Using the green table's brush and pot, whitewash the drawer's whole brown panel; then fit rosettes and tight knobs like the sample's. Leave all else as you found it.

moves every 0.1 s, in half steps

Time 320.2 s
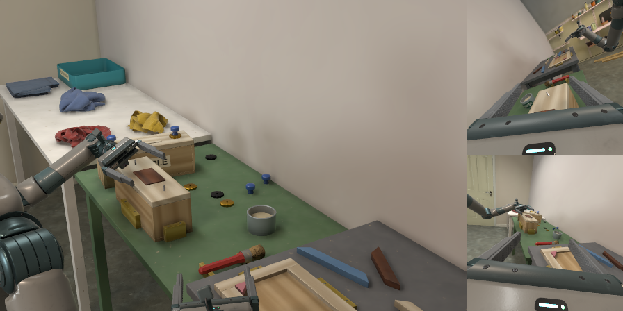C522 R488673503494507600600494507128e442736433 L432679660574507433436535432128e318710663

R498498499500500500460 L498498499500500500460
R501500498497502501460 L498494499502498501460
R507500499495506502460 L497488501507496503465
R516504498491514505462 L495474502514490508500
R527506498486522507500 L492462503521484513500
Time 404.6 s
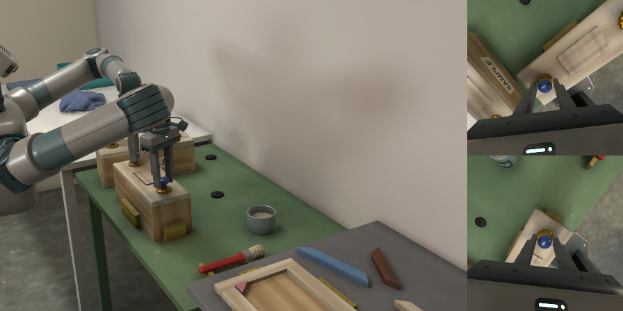C522 R444691656500600500449500414044e446602573 L413691710500600500510500401044e371622784

R497498501500360500500e516534498 L497496501500360500500e492464492
R497498501500358500500 L497498501500360500500
R497498501500358500500 L497498501501358498500
R498498499500358500500e514534497 L498498499500358500500e494466489
R498498499500360500500 L498498499500358500500
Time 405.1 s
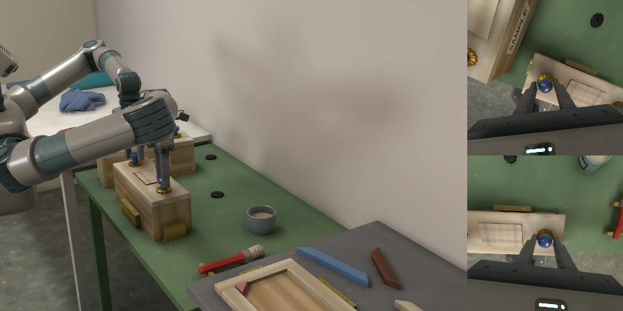C522 R444691656500600500549500413044e449610572 L413691710500600500591500459044e369615783

R498498499500360500500 L498498499500358500500
R497498501500358500500e511530500 L496498500500358500500e493462486
R498498499500358500500 L498498499500360500500
R498498499500358500500 L498498499500360500500e493458482
R498498499500360500500 L498498499500360500500
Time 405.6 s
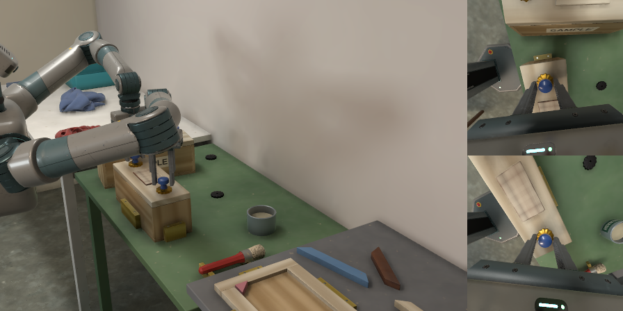C522 R444690656500600500600500499044e452616571 L413691710500600500581500558044e367606780

R497500501500360500500e508526501 L497498501500358500500e491458479
R497500501500360500500 L497498501500358500500
R497498501500358500500 L497498501500358500500e490456476
R498498499500358500500 L498498499500358500500
R498498499500358500500e508524501 L498498499500360500500e493454471
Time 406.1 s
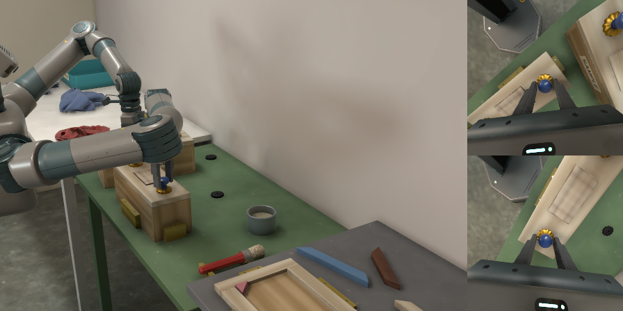C522 R444690656500600500551500586044e453621572 L413691710500600500490500600044e365596775

R498498499500358500500 L498498499500360500500
R497498501500358500500e507520503 L497498501500360500500e489450465
R497498501500360500500 L497498501500358500500
R497498501500360500500 L497498501500358500500
R498500499500366500500e507522505 L498498499500366500500e490452457
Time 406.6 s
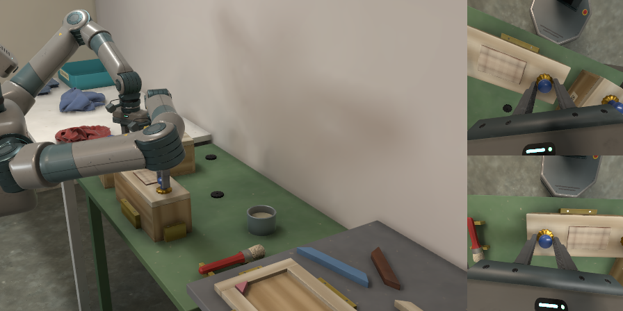C522 R444690656499600500452500588044e455626572 L413691710499600500409499542044e362585767

R498498499500404500500 L498498499501406498500
L498498499501450498500
hold
hold
hold
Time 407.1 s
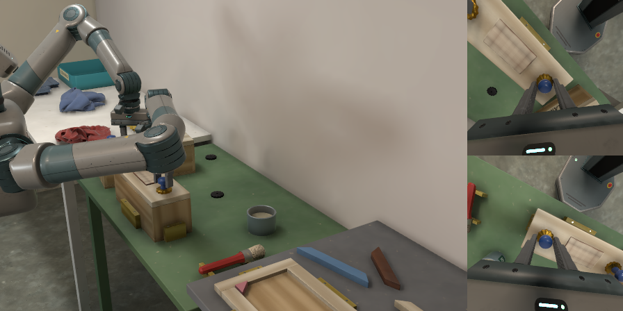C522 R444690656499600500427500568044e455628572 L413691710500600500401500511044e361580762

R497498501501500498500
L497498501
hold
hold
R497498501500518500460 L497498501500518500460
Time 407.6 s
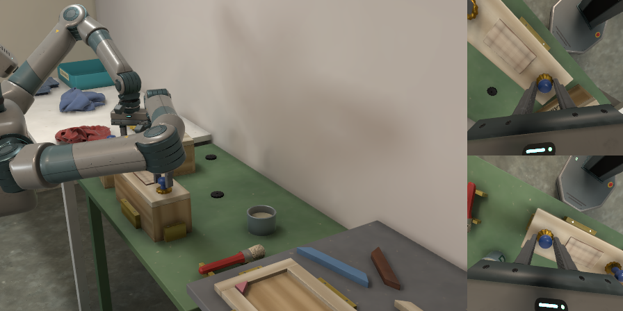C522 R444690656500600500427500568039e455628572 L413691710500600500401500512044e361580763

R497498501500542500460 L497498501500542500460
R498498499500580500490 L498498499498578499460
R498498499500610500490e497482501 L498500499498610499500e513548540
R498500499500630500490 L497500501500630500500
R498500499500638500500 L497500501500638500466
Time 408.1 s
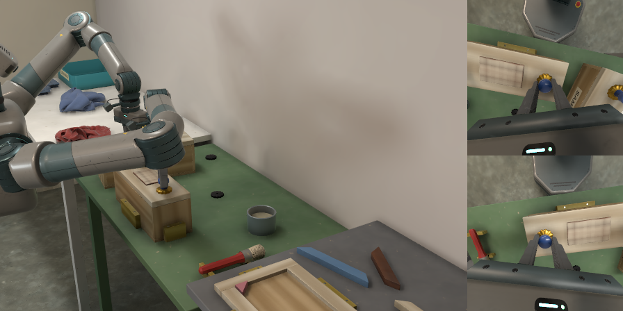C522 R444690656500600500486500599033e454625572 L413690710500600500430500572033e362587769

R498500499500642500500e494478500 L497500501500640500500e515556537
R499500497500642500500 L497500501500642500500
R499500497500642500500 L497500501502642501500
R499500497500642500500e492478499 L497500501500642500500e515552526
R499500497500642500500 L497500501500640500500
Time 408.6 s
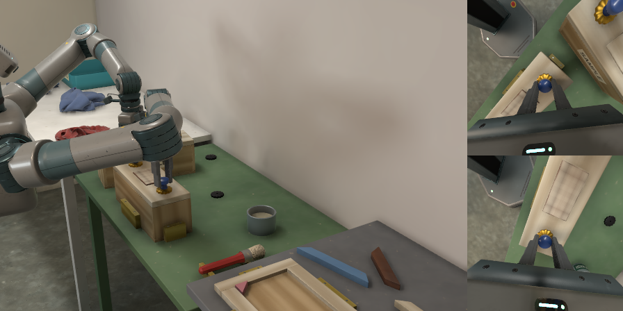C522 R444691656500600500579500562033e453620572 L413690710500600500527500596033e365599776

R499500497500642500500e492474499 L497500501500640500500
R499500497500642500500 L497500501500640500500e514546519
R497500497502642501500 L497500501500642500500
R497500497502642501500 L497500501500642500500e511542515
R497500497500642500500e491474496 L497500501500642500500
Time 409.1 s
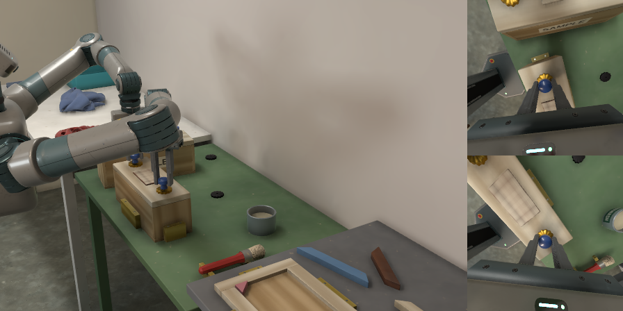C522 R444691656500600500593500463033e451615572 L413691710500600500597500525033e368608780

R497500497500642500500 L497500501500642500500
R497500497500642500500 L497500501500642500500
R497500497500642500500e490472502 L497500501500642500500e508542512
R495500496500642500500 L497500501500640500500
R494500498500642500500 L497500501500640500500e507534509
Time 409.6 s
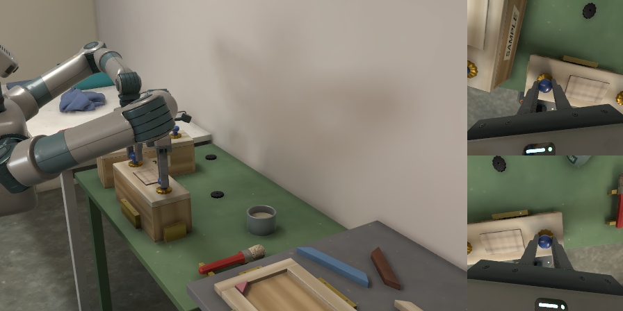C522 R444691656500600500514500401033e449608573 L413691710500600500570500429033e370616783

R494500498500640500500 L497500501498642499500
R496500498500640500500e487468510 L497500501498642499500
R496500498500642500500 L497500501498642499500
R496500498500642500500 L497500501500642500500e508536506
R496500500500634500500 L497500501500634500500
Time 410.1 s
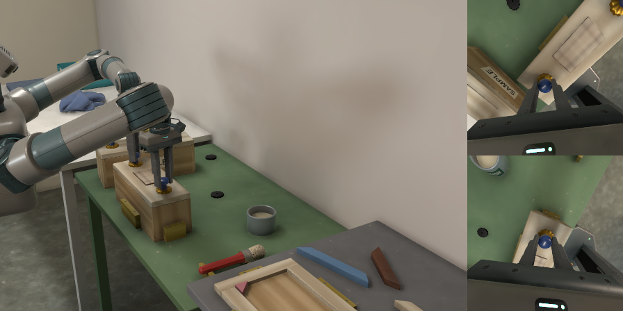C522 R444691656500600500421500438033e446601574 L413691710500600500473501404033e371624784

R497500501500594500500 L497500501500594500500
R497500501500550500500 L497500501500550500500
hold
hold
hold
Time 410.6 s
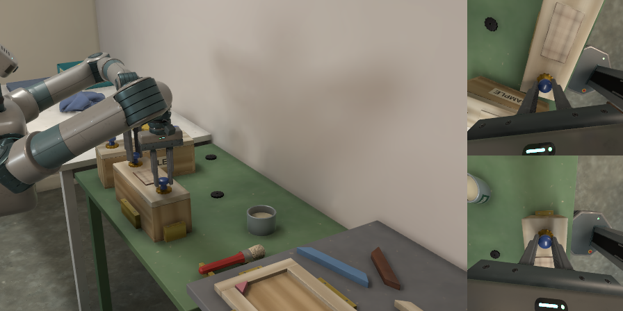C522 R444691656500600500406500466033e445599574 L413691710500600500445501417033e372626784

hold
R497500501500482500511 L497500501500482500511e498494499
R497500501500458500500 L497500501500458500500
R497500501500420500500e510520498 L498498499500420500500
R498498499500390500500 L498498499498390499500
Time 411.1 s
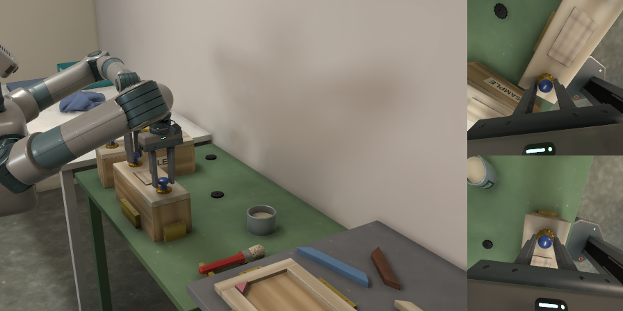C522 R444691656500600500420499440044e445600574 L413691711500600500471500404044e371625784

R498496499501368498500 L498498499498370499500e493472497
R498498499501362498500 L497498501500362500500
R497498501500360500500 L498498499500360500500e492462492
R498500499500360500500e514534497 L498498499500358500500
R500498500500358500500 L498498499500358500500
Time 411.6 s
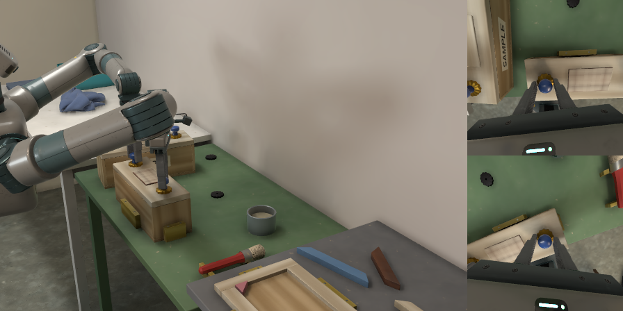C522 R444691656500600500509500400044e448607573 L413691710500600500567500425044e370618783

R498498499500358500500 L498498499500358500500
R497498501500358500500e513532499 L498498499500360500500e493468491
R497498501500358500500 L498498499500360500500
R497498501500358500500 L497498501500360500500
R498498499500360500500e512528498 L497498501500358500500e493462486
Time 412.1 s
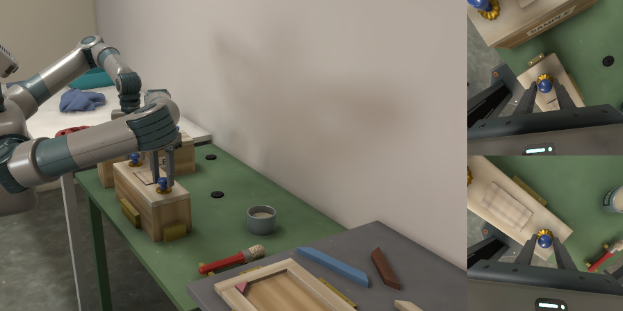C522 R444691656500600500591500459044e451614572 L413691710500600500598500520044e368610781

R498500499500360500500 L497498501500358500500
R498498499500360500500 L498498499500358500500
R497500501500358500500e508526501 L496498498500358500500e493460482
R497498501500358500500 L498498499500360500500
R497498501500358500500 L497498501500360500500e490454476
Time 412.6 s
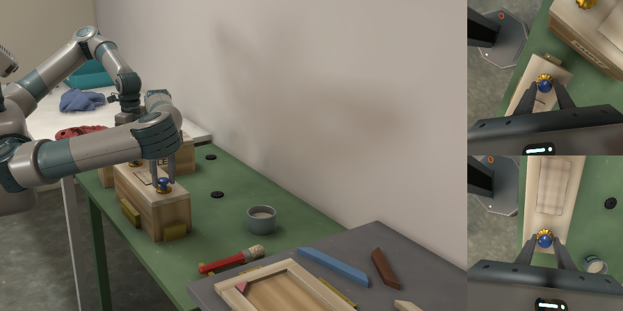C522 R444691656500600500582500558044e453619572 L413691710500600500532500595044e366601778

R498498499500360500500 L497498501500360500500
R498498499500360500500e507524503 L497498501500358500500e490454472
R498498499500358500500 L498498499500358500500
R497498501500358500500 L498498499500358500500e491452466
R497498501500366500500 L498498499500366500500
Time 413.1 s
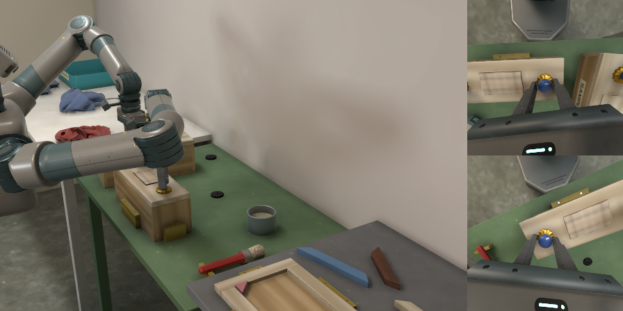C522 R444691656500600500491500600044e454625572 L413691710500600500434500575044e363591772

R498498499500406500500 L497498501500406500500
R498500499500450500500 L497498501500450500500
hold
hold
hold
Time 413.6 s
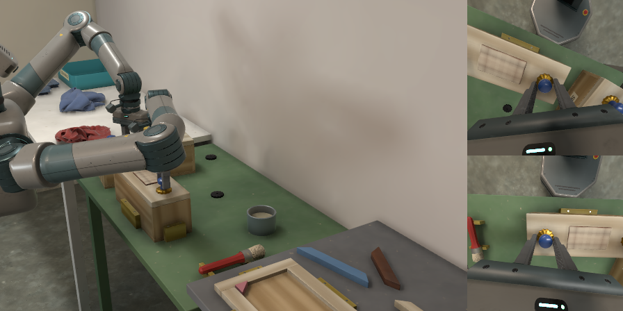C522 R444691656499600500460500592044e455627572 L413691710500600500414500550044e362587768

hold
R497498501500518500460e498490499 L497498501500518500460
R497498501500542500460 L497498501500542500460
R497498501498580499464 L497500501500580500466e509530521
R498498499498610499500 L497500501500610500500
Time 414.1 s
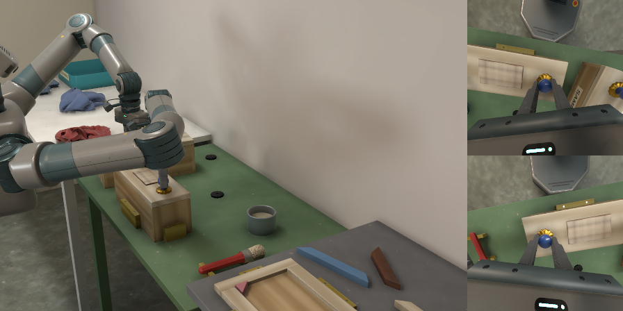C522 R444691656499600500489500599033e454625572 L413691710500600500432500573033e363589770

R498498499498630499500 L497500501500632500500
R498498499498638499500e495478502 L497500501500638500500e514554534
R498498499498642499500 L497500501498642499500
R498498499498642499500 L497500501498642499500e511548526
R498498499498642499500 L497500501500642500500
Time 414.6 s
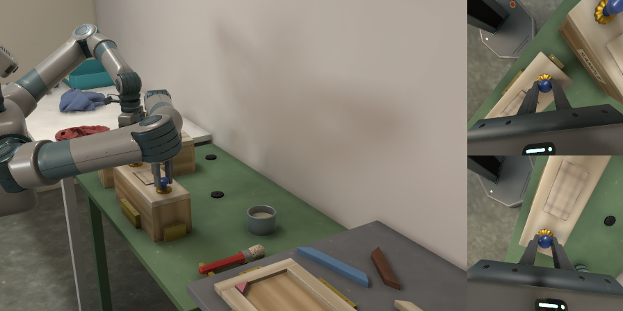C522 R444691656500600501579500562033e453621571 L413691710500600500527500596033e366599776

R498498499499642502500e491470505 L497500501500640500500
R498498499499642502500 L497500501500640500500
R498498499499642502500 L497500501500640500500e511546520
R498498499499642502500 L497500501500642500500
R498498499499642502500 L497500501500642500500e509542515
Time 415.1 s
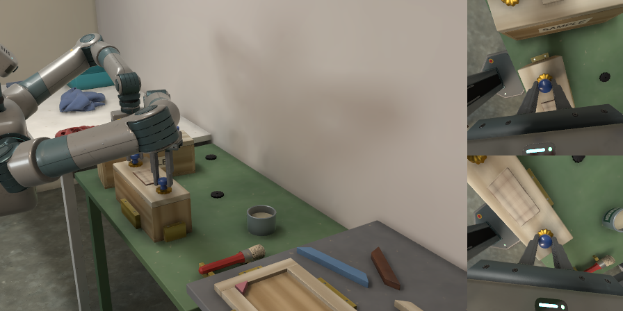C522 R444691656501600500593500462033e451615572 L413691710500600500597500525033e368608780

R498498499499640502500 L497500501499642502500
R498498499501640503500e490474504 L497500501499642502500e508540512
R498498499502642501500 L497500501500642500500
R498498499502642501500 L497500501500642500500
R498498499502642501500e490472504 L497500501500642500500e510538508
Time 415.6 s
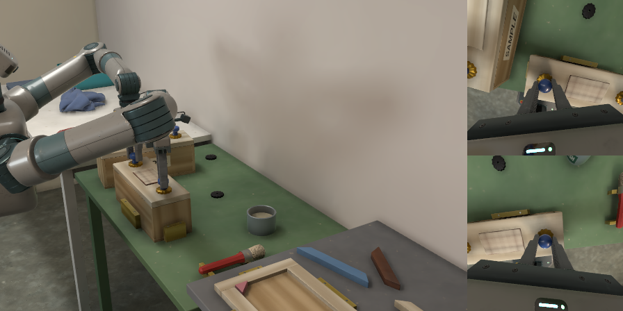C522 R444691656500600499514499401033e449609573 L413691710500600500570500428033e369617783

R498498499502642501500 L497500501500640500500
R500498500502642501500 L497500501500640500500
R500498500502642501500e487468505 L497500501500640500500e507536505
R498498499503642499500 L497500501500642500500
R498498499501636498500 L497500501500636500500e508530501
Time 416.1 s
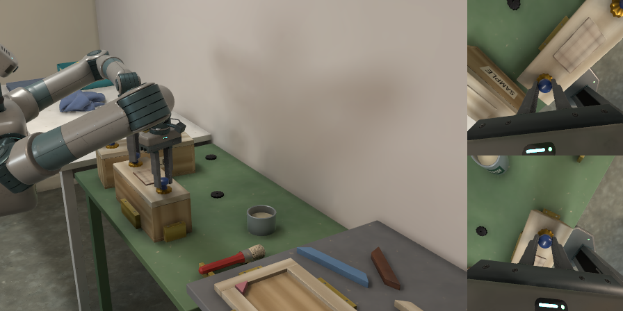C522 R444691656500600500423500436033e446602574 L413691710500600500475500403033e371624784

R498498499501600498500 L497500501500598500500
L496500500
R500498500500526500500
hold
hold
